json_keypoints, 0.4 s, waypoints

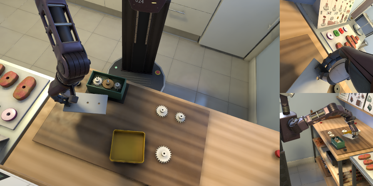R 577 -235 115, -3 17 -98, 8 -98 -18, 10, tips 13 27 104, 20 50 105, 5 50 105, -8 35 48, -18 34 44. Base. Camera 817 -14 665, -48 4 -88, -8 99 9
{"arm": {"points": [580.0, -255.7, 233.3, 575.5, -220.3, 117.8, 577.8, -249.5, 112.5], "thumb": [13.2, 27.3, 104.3], "index": [20.4, 49.8, 105.0], "middle": [4.9, 49.6, 105.1], "ring": [-8.1, 34.8, 47.9], "little": [-18.1, 34.2, 43.7]}, "base": [0.0, 0.0, 0.000]}

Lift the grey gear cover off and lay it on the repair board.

{"arm": {"points": [592.7, -261.4, 160.7, 588.7, -231.3, 44.1, 591.0, -250.9, 40.7], "thumb": [13.9, 43.9, 98.3], "index": [19.1, 42.9, 102.7], "middle": [4.3, 42.1, 101.4], "ring": [-8.2, 34.7, 47.8], "little": [-18.0, 34.9, 43.0]}, "base": [-0.1, 0.1, 0.000]}
